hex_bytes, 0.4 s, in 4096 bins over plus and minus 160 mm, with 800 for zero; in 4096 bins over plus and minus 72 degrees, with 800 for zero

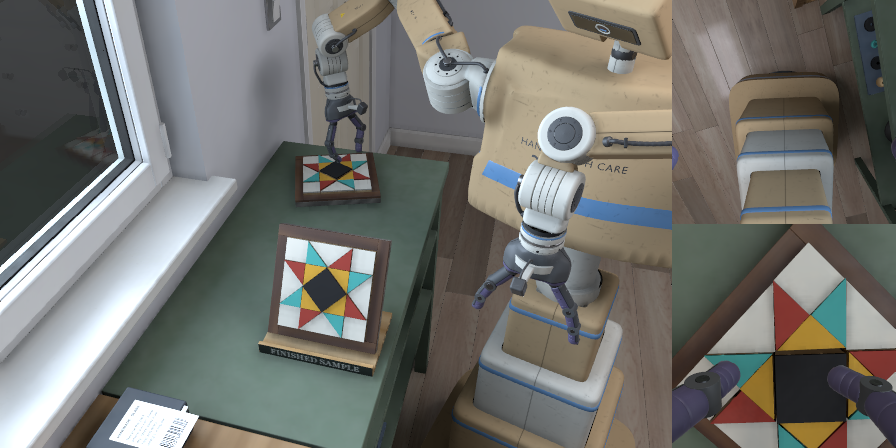R 7 820 1387, 14 98 -15, -72 0 -69, 53, tips 0 -35 146, 0 35 146. L 267 705 687, 0 100 0, -85 0 52, 126, tips 0 75 146, 0 -74 147. Base. Camera 1730, -2 60 80, 100 3 0

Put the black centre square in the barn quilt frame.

A1B8765778157FE78A93C8008008008008008007F87FD7FE800800800000800800800800800800800800800
